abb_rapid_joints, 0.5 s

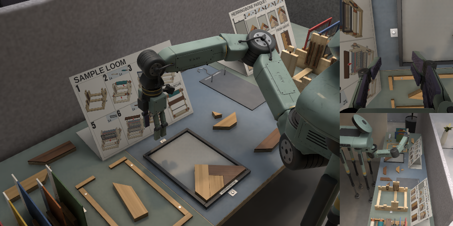R joints 32 113 -84 104 -66 90 166, 658 189 919, 0 0 -100, -100 6 0, 63. Torso joints 585. Base. Camera -29 754 1677, 58 -54 -62, -68 -73 0
MoveAbsJ [32.5,113.4,-83.7,104.2,-65.9,89.8,166.3], vmax, fine, tool0;
g_MoveTo 62.6;
Set_torso [585.3];
Set_base [0.0,0.0,0.0];

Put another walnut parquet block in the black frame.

MoveAbsJ [32.3,113.4,-83.8,104.1,-65.9,89.8,166.3], vmax, fine, tool0;
Set_base [5.3,92.8,0.0];
